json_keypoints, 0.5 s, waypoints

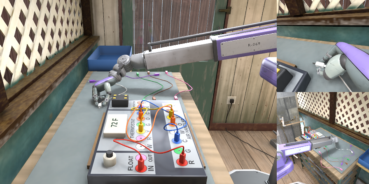R 885 20 26, -2 69 -72, 100 2 0, 2, tips 16 34 122, 15 64 122, 6 36 87, -9 31 78, -19 33 71. Base. Camera 738 908 467, -2 -92 -40, -100 2 0
{"arm": {"points": [887.2, -62.8, 112.7, 874.4, 19.6, 25.9, 896.0, 20.1, 25.8], "thumb": [15.7, 33.6, 122.2], "index": [15.5, 63.9, 122.5], "middle": [6.4, 36.3, 86.6], "ring": [-8.6, 31.3, 78.3], "little": [-18.5, 32.6, 70.5]}, "base": [0.0, 0.0, 0.000]}

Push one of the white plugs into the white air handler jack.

{"arm": {"points": [888.0, -62.1, 112.6, 875.3, 19.5, 25.0, 895.3, 20.1, 24.9], "thumb": [15.5, 40.7, 120.5], "index": [15.6, 63.2, 122.4], "middle": [6.2, 35.7, 86.2], "ring": [-8.6, 31.3, 77.5], "little": [-17.6, 32.4, 70.4]}, "base": [-0.8, 0.3, 0.000]}
